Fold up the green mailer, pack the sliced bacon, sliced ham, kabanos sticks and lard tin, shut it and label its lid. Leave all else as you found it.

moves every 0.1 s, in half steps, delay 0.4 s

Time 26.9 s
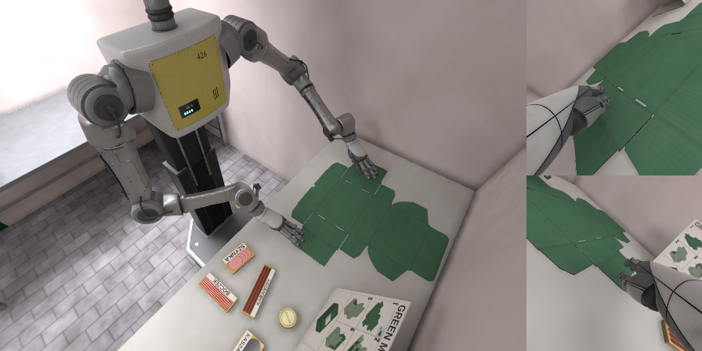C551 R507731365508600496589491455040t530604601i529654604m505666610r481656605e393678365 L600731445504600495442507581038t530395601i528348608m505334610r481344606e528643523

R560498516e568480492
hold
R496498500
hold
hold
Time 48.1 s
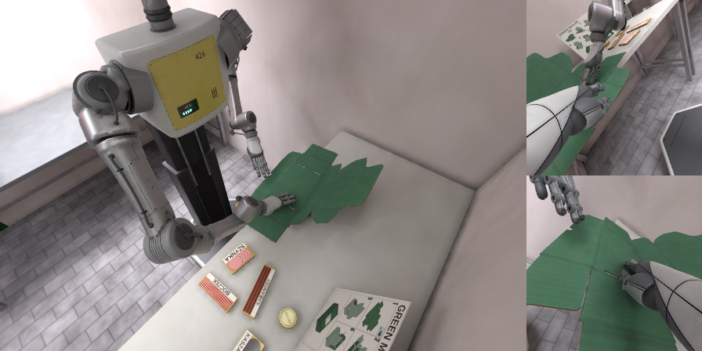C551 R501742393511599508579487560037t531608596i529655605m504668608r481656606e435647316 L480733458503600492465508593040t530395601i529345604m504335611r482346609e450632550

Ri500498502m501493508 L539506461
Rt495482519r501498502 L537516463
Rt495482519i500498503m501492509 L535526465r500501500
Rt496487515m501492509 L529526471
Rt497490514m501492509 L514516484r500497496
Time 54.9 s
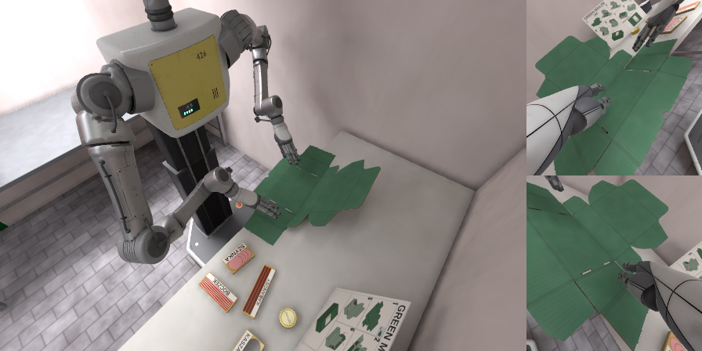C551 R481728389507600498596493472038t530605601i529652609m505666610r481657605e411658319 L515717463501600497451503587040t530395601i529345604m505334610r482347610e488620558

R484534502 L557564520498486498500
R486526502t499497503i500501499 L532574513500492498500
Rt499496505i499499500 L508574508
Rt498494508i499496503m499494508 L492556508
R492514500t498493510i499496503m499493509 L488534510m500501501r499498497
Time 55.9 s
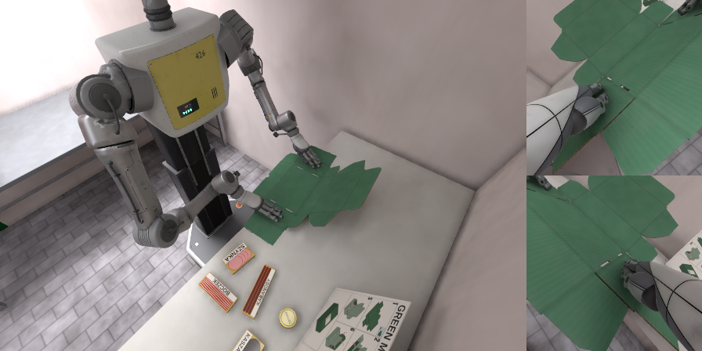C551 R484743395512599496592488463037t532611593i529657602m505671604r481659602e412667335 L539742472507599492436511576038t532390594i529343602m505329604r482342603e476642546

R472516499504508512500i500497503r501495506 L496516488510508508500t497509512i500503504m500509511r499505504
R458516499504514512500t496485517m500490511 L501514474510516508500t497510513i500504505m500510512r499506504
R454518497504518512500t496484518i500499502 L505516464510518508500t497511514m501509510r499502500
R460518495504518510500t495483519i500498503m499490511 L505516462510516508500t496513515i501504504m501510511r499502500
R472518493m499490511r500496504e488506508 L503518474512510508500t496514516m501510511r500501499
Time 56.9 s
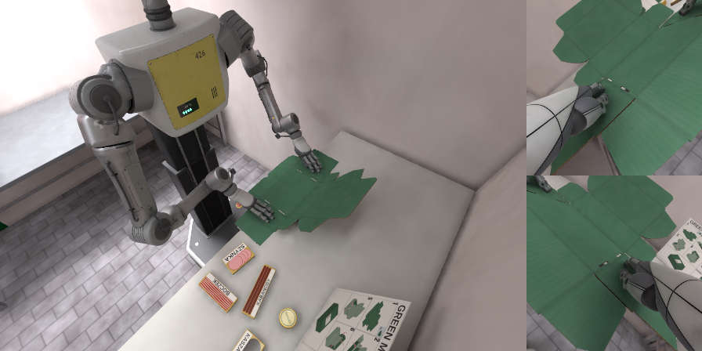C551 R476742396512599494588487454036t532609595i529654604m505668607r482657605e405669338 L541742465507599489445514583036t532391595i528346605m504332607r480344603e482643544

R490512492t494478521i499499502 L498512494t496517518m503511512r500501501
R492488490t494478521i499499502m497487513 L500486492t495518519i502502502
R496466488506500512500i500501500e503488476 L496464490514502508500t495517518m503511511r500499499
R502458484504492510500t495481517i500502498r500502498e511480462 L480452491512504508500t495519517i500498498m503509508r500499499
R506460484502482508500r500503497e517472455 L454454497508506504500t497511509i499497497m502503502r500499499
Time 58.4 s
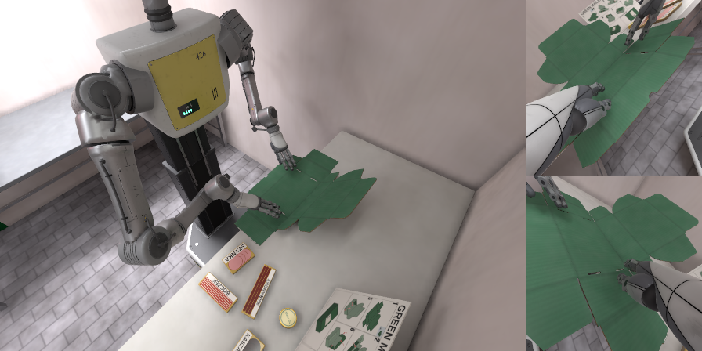C551 R480734388507600499599492493041t530603602i528655605m505665610r481657605e413656318 L506733466504600493453507588042t530398604i529345605m505334610r481343605e468632553

R515502482502464500500 L390506511500508500500
R514502484502464500500 L402520507498506500500
R514502486502464500500 L436558504
R522502491500464500500 L468592503500502502500
R534500503500464502500e554470500 L492608502e488574432
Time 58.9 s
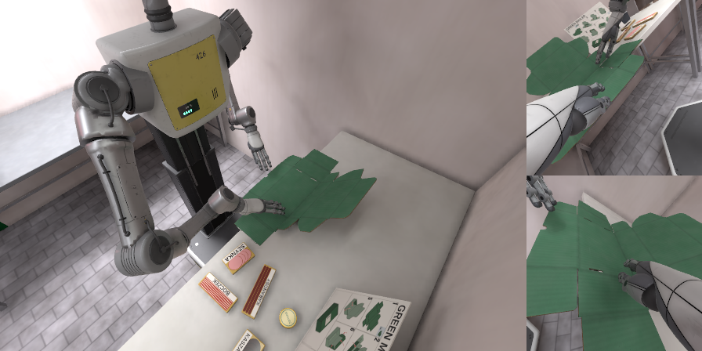C551 R484734384507600501596493527040t530604601i528655605m505665610r481657605e421644308 L477734469504600493460508591039t530395601i529345605m505334610r481343605e438627549

R549500523500468502500e570478514 L500596502
R563504544500478500500e581490534 L500556500
R562510556502488500500
R543522543500494500500 L500500502
R521536523500498500500
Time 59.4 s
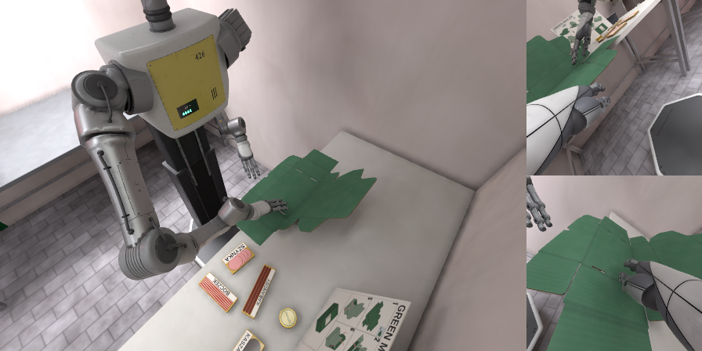C551 R490734382506600504582493556040t530604601i528655605m505665610r481657605e430636304 L465753470504600492462509592039t530395601i529345605m505334610r481343605e420634532

R506542508
R502538504
R498528500
Ri501499501
Rt499495507m500495506r500497503
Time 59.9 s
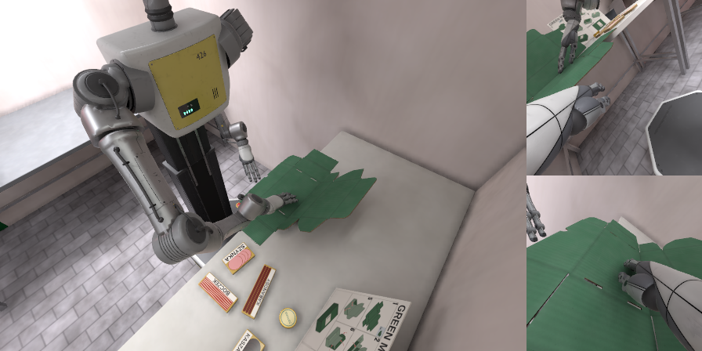C551 R502740392505600505577493563040t531605600i528655605m505667608r481657605e444638314 L466757470503600492462509592039t530395601i529345605m505334610r481343605e420640528

Rt498494508i500497503m500494507
Rt498493509m500494508r500496504
Rt498493510i500497504r500497504
Rt497491512m500493509
Rt498492511i500497504m500491510r500497504 L502500500
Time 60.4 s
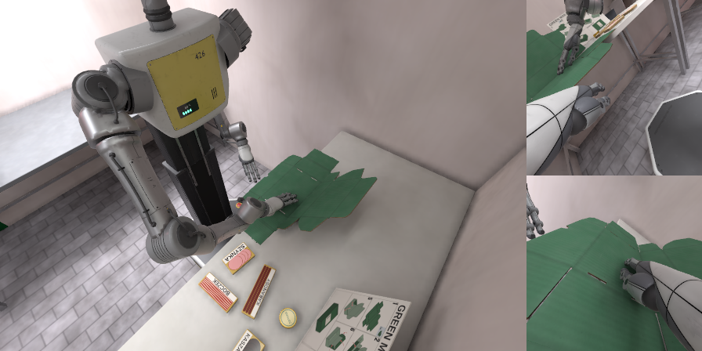C551 R502743392509599507577488563038t532609594i529657602m505670605r481658603e437645316 L466757470503600492462509592039t530395601i529345605m505334610r481343605e420640528

R496516500t497491512m500490511r500496505
Rt497490513
Rt497489513i501497503m500490511r500496504
Rt497488514m500489511r500497503
Ri501497503m500489511r500497504 L516498488
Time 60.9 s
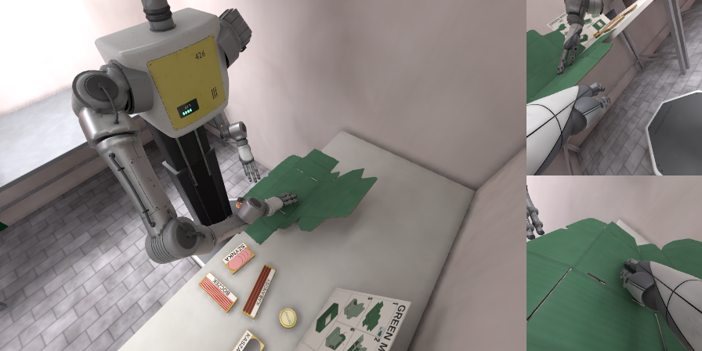C551 R503742392509599508577488563037t532609595i529656604m505669606r481657604e436645316 L466757470503600492462509592039t530395601i529345605m505334610r481343605e420640528

Rt496486515m500489512r500497504 L537496471
Rt496485516m500490511r500497503 L549496461
Rt496485516r500498502 L551496460
Rm500488512 L545488465
Rt496486516i500498502m500488513r501497503 L535476473
L516462486
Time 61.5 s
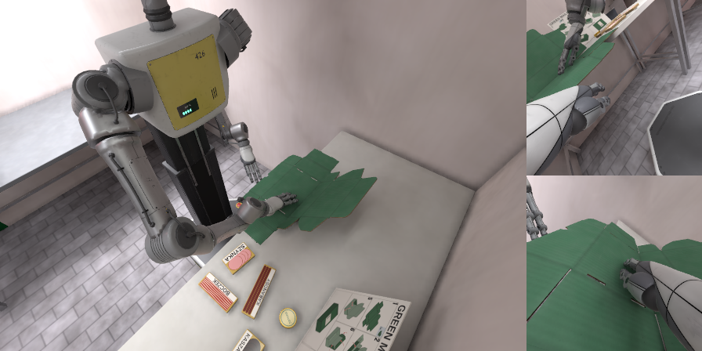C551 R503742392510599508577487563036t532608596i529655605m505668607r481657606e436646316 L469757467503600492462509592039t530395601i529345605m505334610r481343605e424641529

Rt497487515m500487513r501497502 L498452502
Rt497488514 L492444506m499498498
Rt497489513 L494442506m499498497
R494520498t497490512m501487513r500499502 L500444500
Rt497491512 L508444492m499498497
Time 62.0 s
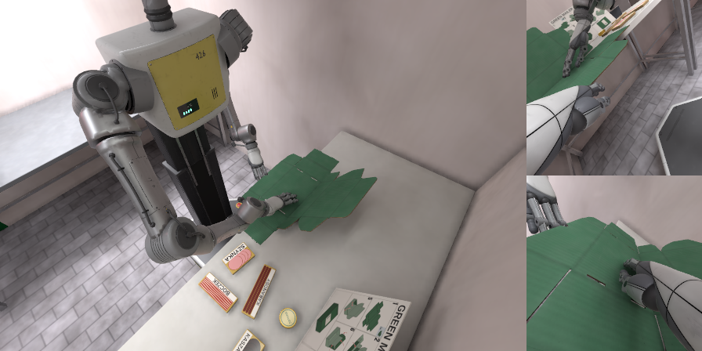C551 R503742393510599508577487563038t531607597i529654605m504667608r481656606e436646316 L479753459503600492462508592039t530395601i529345605m506336612r481343605e437643536

Rt498493510 L517446482m499497496r500501500
Rm501486514 L525450475
Rt498493508i501499501r500499501 L533458469m500497496
Rt498491510 L537466465r500497496
Rm501485515 L541478461m499496496e576516504
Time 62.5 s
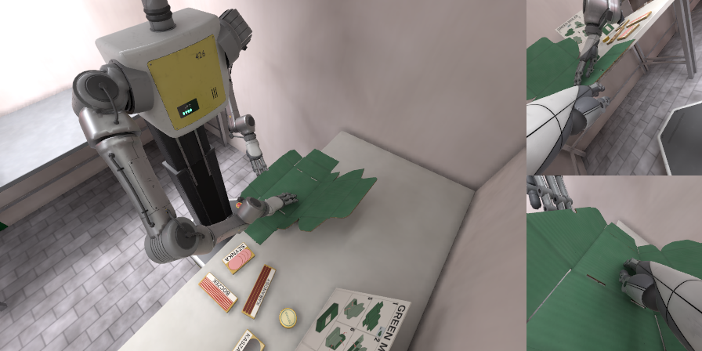C551 R503742392510599508577487563037t531607597i529654605m504667609r481655606e436646316 L478739460503600493462508592038t530395601i529345605m505336612r481344607e443634546

L543488459m499495495r499496496
Rt498492510i500499502r500499501 L545500457r499496496
Rm501484516 L545508457m498494494r499496496
Rt498493509i500500501 L541520461m498494493r499497496
Rr501500500 L537532465m497495494r500499499
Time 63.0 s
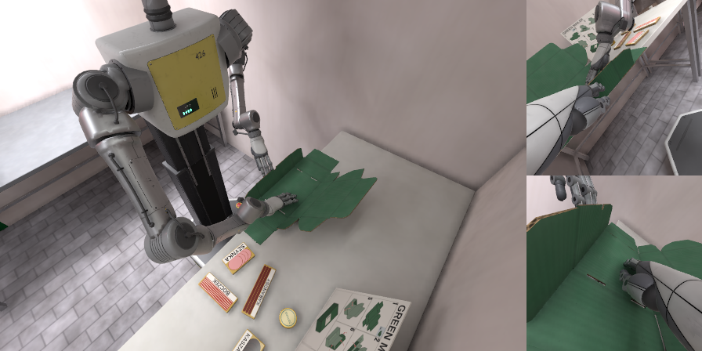C551 R503742392510599508577487563037t531607596i529654605m504667608r481656606e435646316 L485729453503600493462508592038t530395601i529345605m505337613r482348609e462634551

Rt498494508i500499502 L527528477r500500501
Ri500496504 L514516488m496500499
Rt499495506 Lm495501500r499502502
Rt499496505i501498501r499500500 Lm494501501r499501501
Ri501501499m503484516 Lm494500500r499501501
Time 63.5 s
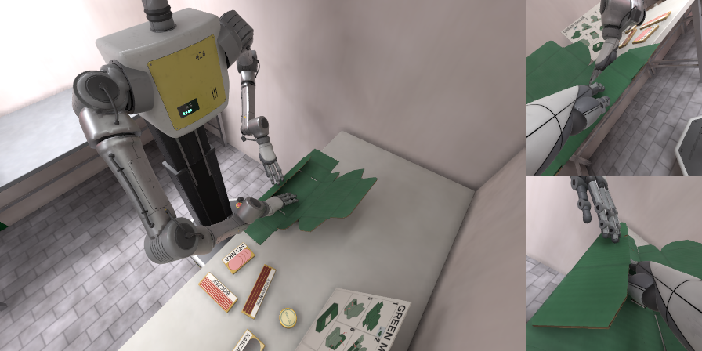C551 R503742392511599508577487563037t531607596i529655605m504667609r481656606e435646316 L496732444503600491463509592041t530395601i529345605m507331606r481343603e475642546

Lm493502502r499502502
Rt499496506m504483516 Lm493501502
Rt499497505i501501499m504484516r500500501 Lm493501501r499502502
Rm504483516 L492494508m492502503r499502503
Rt499498503i500500499m504482517 L473478527m493502501
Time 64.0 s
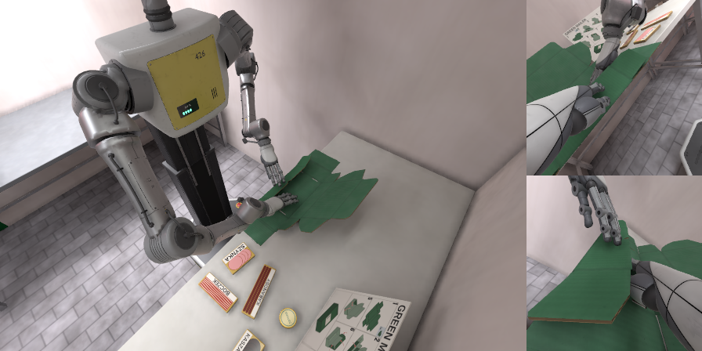C551 R503742392510599508577487562037t531607596i529655605m503667608r481656605e435646316 L497733443505599489463512592041t530395601i529345605m507331606r482342604e472644545

Ri499500499m505481517r500497503 L455476543m493502502
Ri499499500m505480518r501496504 L444486552m497502501r500500499
Ri499499501m505479519r500497503 L440506554r500499498
Rr500500499 L442524552m499499498
Rr500499500 L459524537m504496496
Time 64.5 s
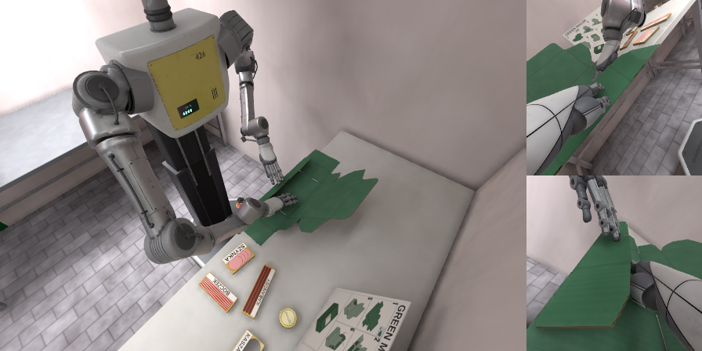C551 R503742392510599508577487562037t532609595i530656603m503668607r481657605e435646316 L494731445504599490463511592040t530395601i529345605m502333609r480344606e471641547

Rm505479519r500499500 L481512517m505496495
Rr500499502 Lm505496495
Rt499498503i500499501m505478520r500499502
Rm506478520 L500500500
R492496502r500499501 L488480512
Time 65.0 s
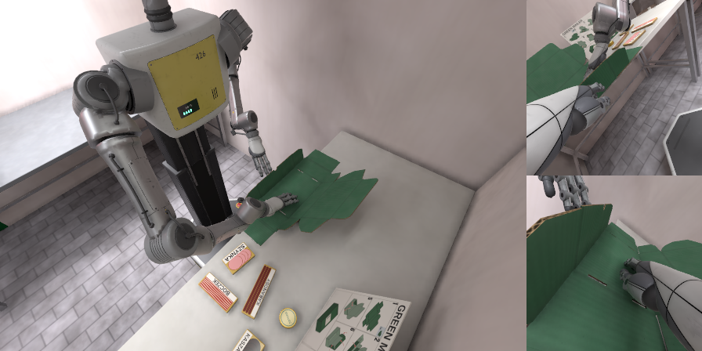C551 R503742392511599508577487562037t532609595i529655604m504667608r481657605e435646316 L481732457503600492462509592038t530395601i529345605m500337614r480344605e450633550

R490468500i500499502m506477520 L471454525
R468456485494504512500t499498503i500500501m504479518 L479434517502504500500e525444537
R441460464494512508500t499498503i500501500m502484513r500501499e501442452 L502426496506506500500e595460543
R420472446496520506500m501496503e454464445 L525424477506508502500
R410482435498524504500m497510492e418480445 L533424469508508504500
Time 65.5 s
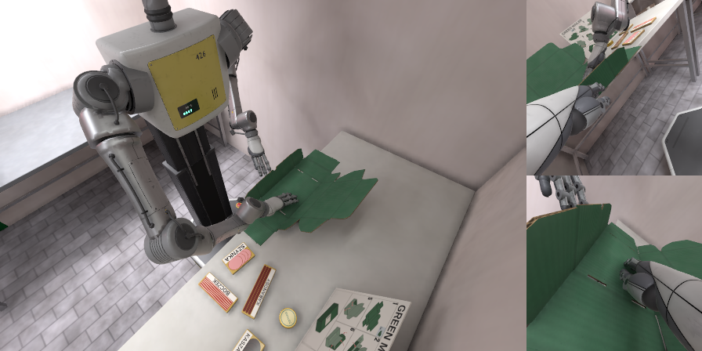C551 R503742392510599508577487562036t531608597i529655604m505665610r481656606e436645316 L480731458503600492462509592038t530395601i529345605m504337613r480344605e449631550

R402486431500526502500i500501498m496519484e395488451 L535426467508508502500
R400486433500526502500m496516486 L533428467508508502500
R412474447500532502500i500500499m498510490 L521448477506506502500
R429458464498536500500i500499501
R449444482498540500500e440488484 L500496500
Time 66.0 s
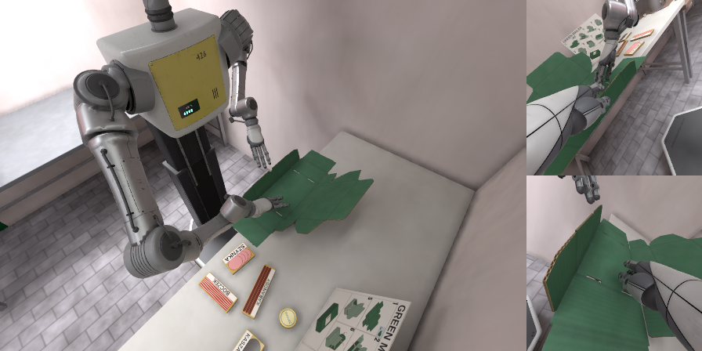C551 R488733382507600504585492552031t531605601i529655604m509648626r481656605e429635304 L482713457501600496467504594038t530395601i529345605m505337613r480344605e471622558

R462438495500540500500e458492493
R478452501500528500500e476498497
R492478500498514502500e490502500
R498494500e498504502
hold
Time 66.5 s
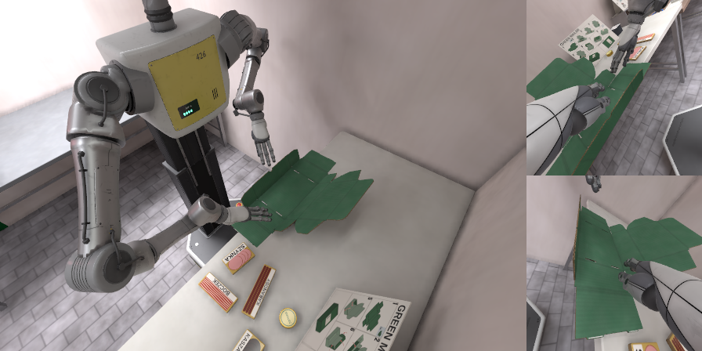C551 R469724370507600502596492525039t531605601i529655604m505665610r481656605e405632296 L487702453500600501470499595038t530395601i529345605m505337613r480344605e487621558

hold
hold
hold
L496500502
hold
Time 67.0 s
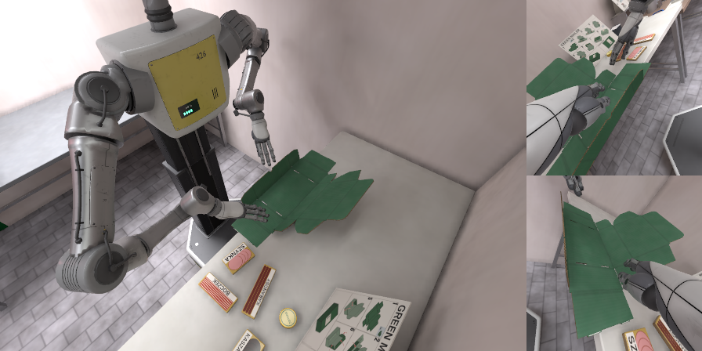C551 R466718370507600501599493512039t531605601i529655604m505665610r481656605e401632296 L487702452500600500470500595038t530395601i529345605m505337613r480344605e487621557

hold
Lm500496495
Lt499505505i500503503m500498497
Lt493529524i499509511m501507506r502503504
Lt486566535i497525522m501523516r504515514
Lt481598527i497535525m502536519r506524519
Lt485585509i498526516m501537513r506528518
Li499517508m501523506r504527513
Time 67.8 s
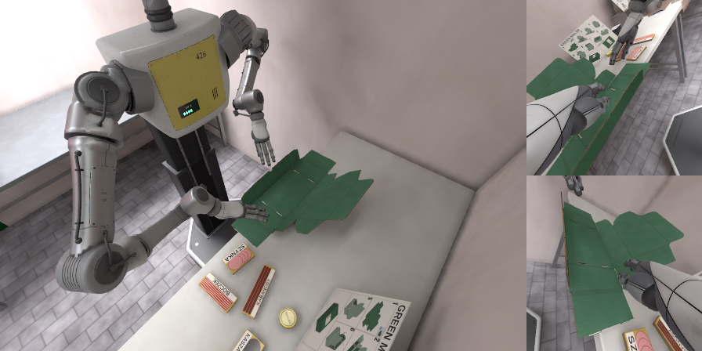C551 R466718370507600501599493512039t531605601i529655604m505665610r481656605e401632296 L487702453500600500470500595039t530396602i529346605m505336612r480344605e487621557

Lt497523495i499508503m500512501r502519507
Lm500507500
R498500500 Lt500501500i500499500r500504501
R509510478500494500500 L521498479500510500500t501494501i500502500m500506500r500505500
R524524449500486500500e509470482 L556500450500522500500t502490501i500505500m500508500r500508500
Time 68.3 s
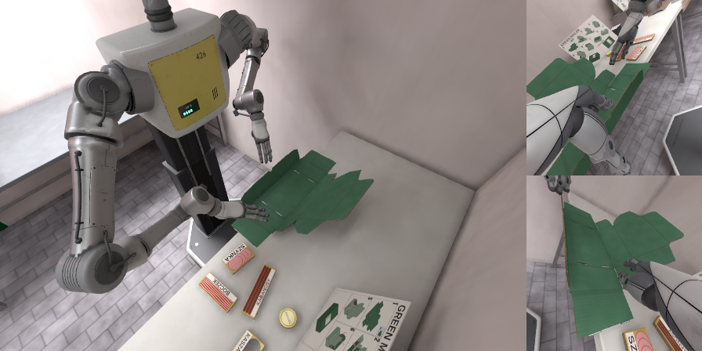C551 R466718370507600501599493512039t531605601i529655604m505665610r481656605e401632296 L487702453500600500470500595103t510502635i525385634m506380635r488376628e487621557

R536534427500482500500e511464480 L580500430500530500500t502488500i500509500m500510500r500510500
R542538419500482502500e508468484 L588500425500532500500t502490500i500509500m500511500r500510500
R540536421500482502500e506480490 L584498425500534500500t501496500i500510500m500511500r500511500
R536536425500482500500e502492496 L580498426500534500500t501497500i500504500m500505500r500505500
R534546443500486500500 L580500428498532500500t500497500i500503500m500505500r500505500
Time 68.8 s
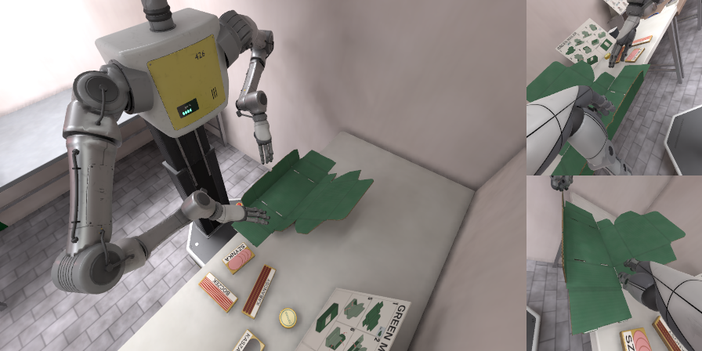C551 R468721366507600501598493517039t531605601i529655604m505665610r481656605e402630294 L491702448500600500477500597095t510503634i525393636m506391635r488391631e497624554

R535562467 L578502428498530500500t500498500i500499500m500501500
R524552487500498500500 L568528440500526500500t500488500i500506500m500504500
R510522496 L547562457500518500500t500499500i500501500m500501500
R502502500500500498500 L523588479t500497500i500501500m500502500
L506602494498502500500t499505500i500499500m500499500
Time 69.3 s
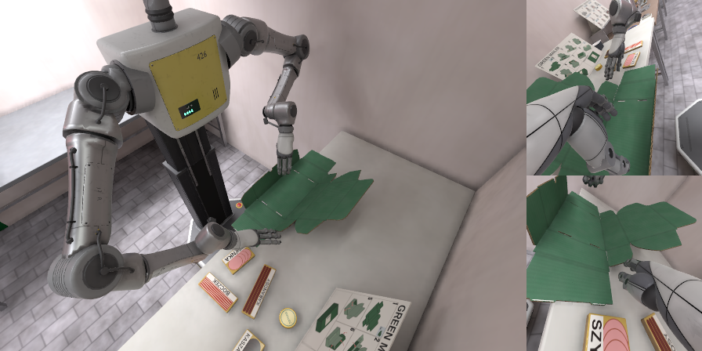C551 R479731347505600502594494533039t531605601i529655604m505665610r481656605e404626292 L513703428500600500507500600074t511494634i525404636m506404635r489404631e534623533

L498592502
R496498502 L496572502
L498552502
L498540500
L498528502t500501500i500499500
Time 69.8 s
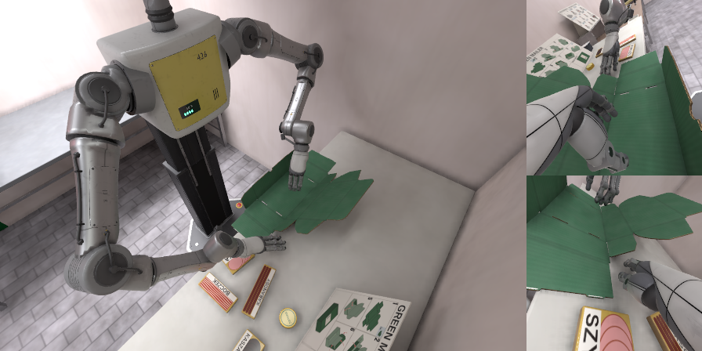C551 R482738345505600502594494534039t531605601i529655604m505665610r481656605e404633296 L525720419500600500521500598067t512489634i525406636m506407635r489406631e543629519

L500528506t500494500i500501500m500500501
Lt501489500i500503500m500501500
Lt501489500i500502500
Lt501491500i500501500m500500501
Lt501492501m500499501
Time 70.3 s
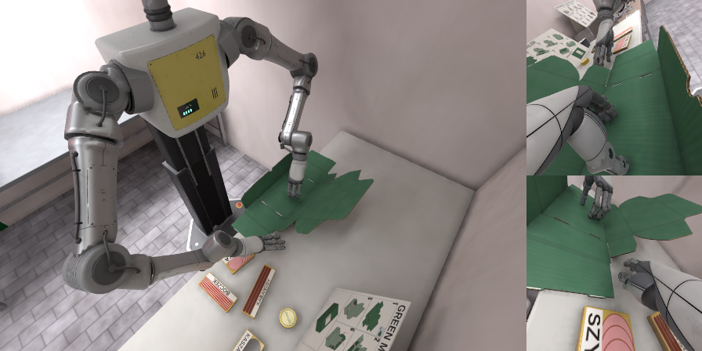C551 R482738345506600502594494533039t531605601i529655604m505665610r481656605e404633296 L524731418500600499521501598070t511495634i524408635m506408635r489406631e540636516

Lt501493501i500500501
R502498500 Lt501494501
R504498500 Li500499501
Lt501495500
Lm500498500
hold
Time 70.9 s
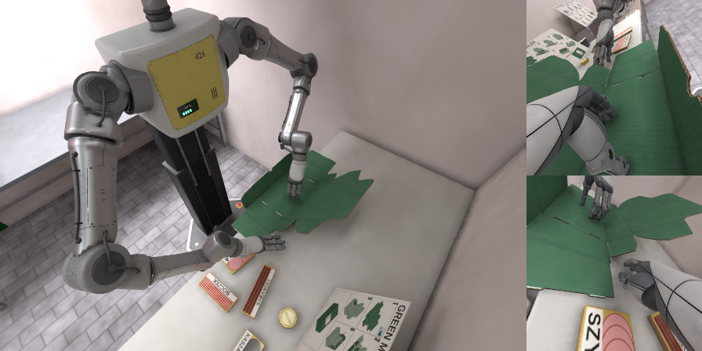C551 R482738345506600502594494533039t531605601i529655604m505665610r481656605e404633296 L524731418500600499521501598070t511495634i524409635m506408634r489406631e540636516

R508500504500500498500
R530508511504500488500
R547514519509500480500 Lt501496501m500499501
R543514523509500478500 Li500498500
R527502521505500482500
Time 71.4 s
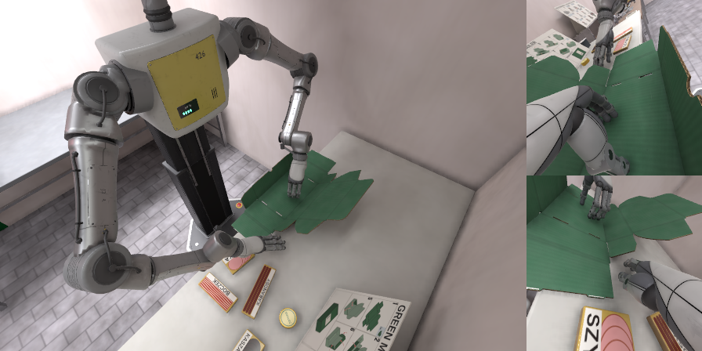C551 R482738345506600502594494533039t531605601i529655604m505665610r481656605e404633296 L524731418499600499521501598071t511495633i524409635m506408635r489406631e540636516

R499482520502498492500
R479462525498492500500
R475456535496488508500e558420434
R477458543496486514500e594410435
R481464547496488516500e610414449
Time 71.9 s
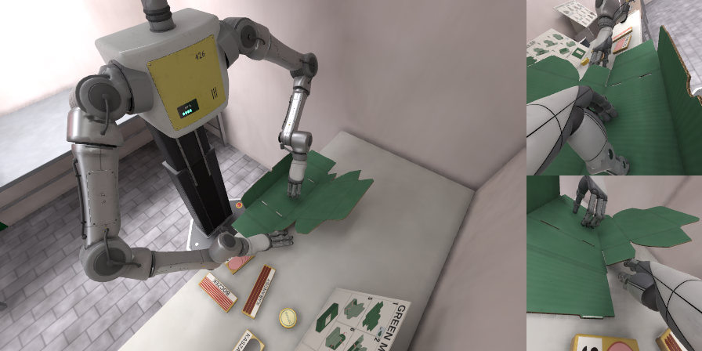C551 R491740350520598507592479533039t531605601i529655605m505665610r481656605e394649309 L524731418500600499521501598071t511495634i524409635m506408635r489406631e540636516

R484468556494490516500e607430471
R488474560494498512500i502501499e594454491
R494480564496506510500
R502488564498512506500
R512496562500512504500i503501499
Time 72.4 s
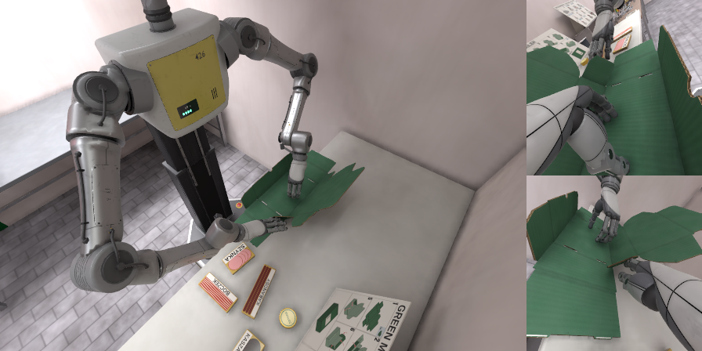C551 R485730360511599505590488542039t531605601i527654605m505665610r481656605e408632296 L524731418500600499521501598071t511495634i524409635m506408635r489406631e540636516

R524504561500512502500i501500500
R536510555500514500500i499500500e545534541
R543518547498514500500e543536543
R541522537498510500500i499500500m501502499e535532539
R525514521500506500500e519520523
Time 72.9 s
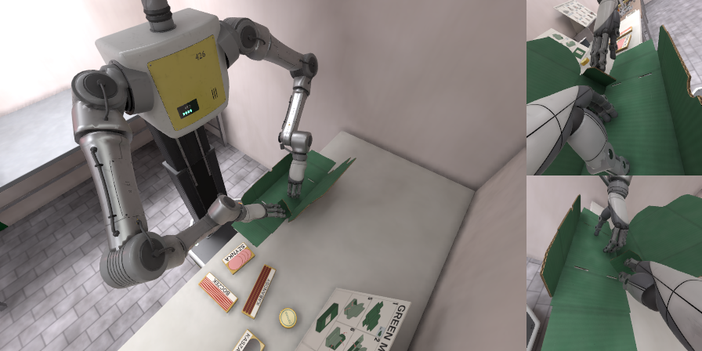C551 R485727375505600503593494535039t531605601i530656604m504664611r481656605e426629298 L524731418500600499521501598071t511495634i524409635m506408635r489406631e540636516

Rm501501499
Rm500499500
Rm500499500
Rm500500499
R492498496500498500500m499500500
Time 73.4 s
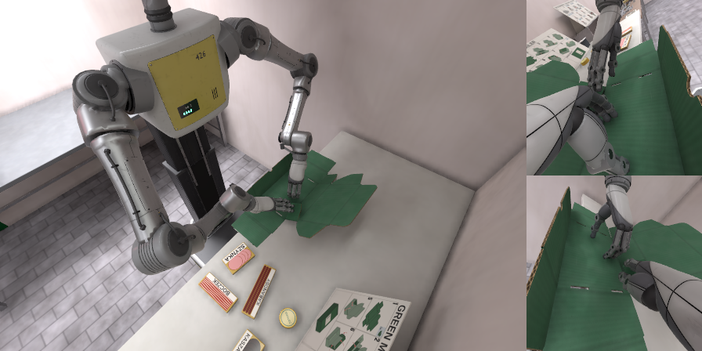C551 R493731384505600502596495526040t531605601i529655604m505666610r481656605e435637307 L524731418500600499521501598071t511495634i524408635m506408634r489406631e540636516

R469486481500492500500m499500501
R449478462500486500500e463464457
R452482443500482500500e457452451
R462492431500482500500e451456455
R470500433500488500500e443470464
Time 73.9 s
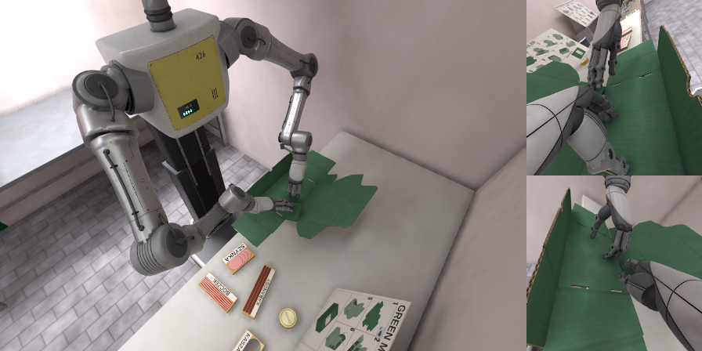C551 R492730383506600502596494528040t531605601i529655604m505666609r481656605e434637307 L524731418500600499521501598071t511495634i524408635m506408635r489406631e540636516

R459506451502498498500e433492476
R432508486502514498500
R405506517502526498500
R395504537500528498500e405546517
R395504543500528498500e413546525
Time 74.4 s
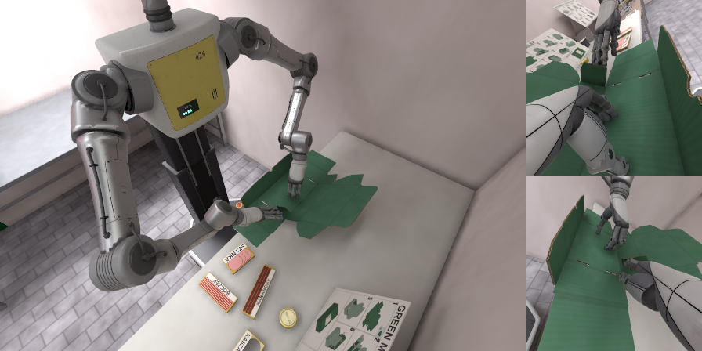C551 R481727368507600502592493540040t531605601i529655604m505666610r481656605e422628296 L524731418500600499521501598071t511495634i524408635m506408635r489406631e540636516

R400502551500524500500e421548532
R404502557500522500500e425550540
R406502559500520500500e427550546
R410502563498520500500e428550554
R422504574498522502500e438558566
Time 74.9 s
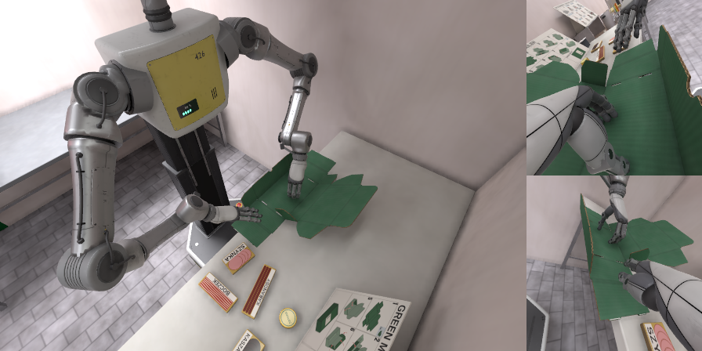C551 R457728374509600502598490519040t531605601i529655604m505666610r481656605e399636298 L524731418500600499521501598071t511495634i524409635m506408635r489406631e540636516

R443508586500522502500e452568581
R475514599500520502500e473578595
R505516604500520500500e493580608
R521516605500520500500e505576614
R523514591500516500500e507560602
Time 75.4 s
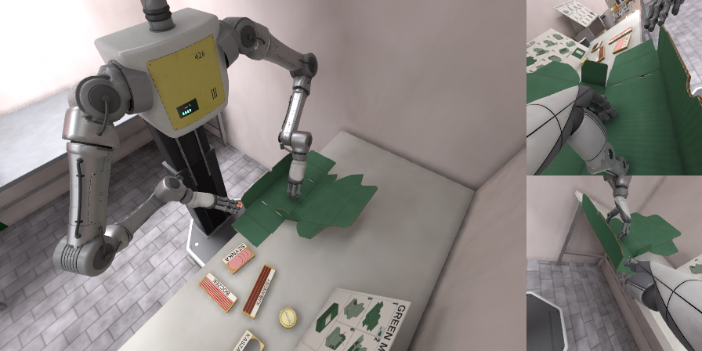C551 R434729391509600500600491499040t531605601i529655604m505666610r481656605e380649311 L524731418500600499521501598071t511495634i524409635m506408635r489406631e540636516

R514508552
R506502516500502500500
hold
hold
hold
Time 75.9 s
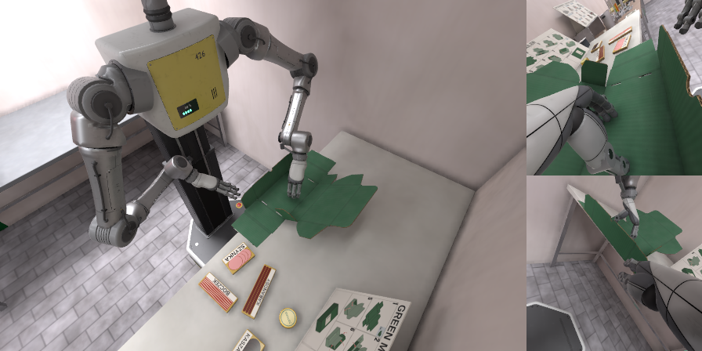C551 R435733416509600499598491483040t531605601i529655604m505666610r481656605e377668338 L524731418500600499521501598071t511494634i524408635m506407635r489406631e540636516

hold
R502502498
R502504498
hold
hold
R528498497
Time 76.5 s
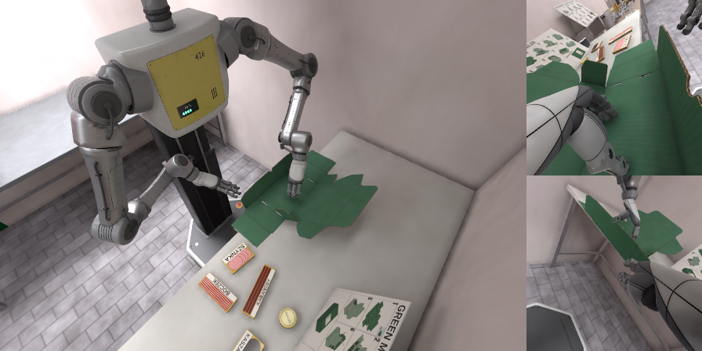C551 R435733416509600499598491483040t531605601i529655604m505666610r481656605e378669340 L524731418500600499521501598071t511495634i524408635m506407635r489406631e540636516

R550498492
R549494471500496500500e533494475
R531488453500488500500e528476445
R524488439500480500500e528460423
R522492437500472500500e533452415
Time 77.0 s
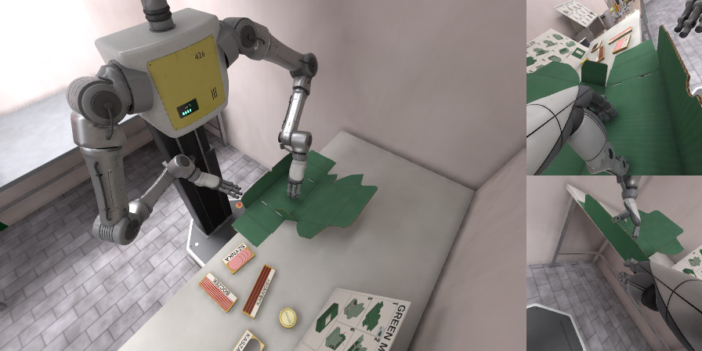C551 R439733416510600499598490483040t531605601i529655604m505666610r481656605e379669340 L524731418500600499521501598071t511495634i524408635m506407635r489406631e540636516

R526494439500468500500e541446413
R532494441500466500500e547442417
R540494445500466502500m500501498r499501499e550440423
R546496449500464500500e556440434
R553496458502464500500m498502497e564442442
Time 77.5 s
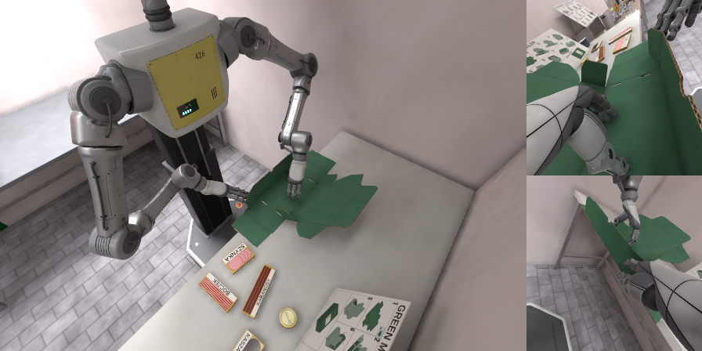C551 R446731403509600500600491499039t531605601i529655604m505666610r482656606e387663326 L524731418500600499521501598071t511495634i524408635m506408635r489406631e540636516

R557496464502464500500e569444452
R563498476500466502500 Lt501496500
R564500486500466502500m498502498 Li500499500
R564502502502466500500
R558504516502466500500m500501500
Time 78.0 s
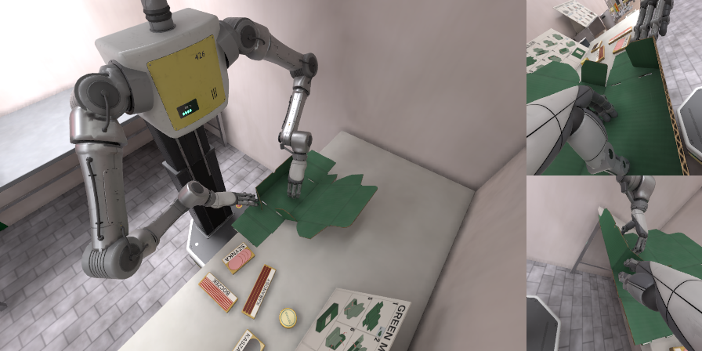C551 R457730390509600503595491531039t531605601i529655604m506664611r481657605e400648307 L524731418500600499521501598071t511495634i524408635m506408635r489406631e540636516

R537508535500472500500m501499501e574490516
R517510549500482500500m501499501
R503506538500490500500
R500502516i501500499
Ri502500499
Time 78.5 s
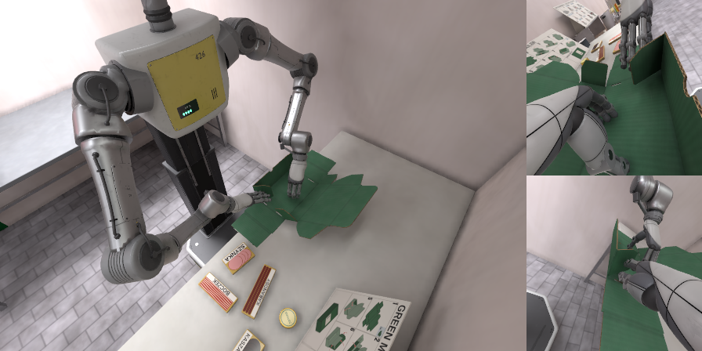C551 R472731390508600506581491559040t531605601i528655605m504667609r481657605e419638302 L524731418500600499521501598071t511495633i524409635m506408634r489406631e540636516

Ri502501499 Li500499501
hold
R496498498500502500500i501500500
R480488483500512500500i501500500
R461478469500522500500
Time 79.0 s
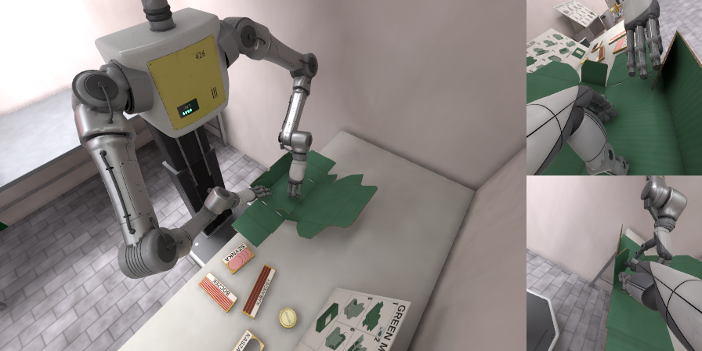C551 R473732396507600506577491564039t531605601i529654604m504666610r481657605e427639306 L524731418500600499521501598071t511495633i525408635m506408634r489406631e540636516

R443480472500530500500e425508482
R434490488500536500500e420522498
R434498504498538500500i500499501
R438502510498536500500
R444508508498536500500i499500500
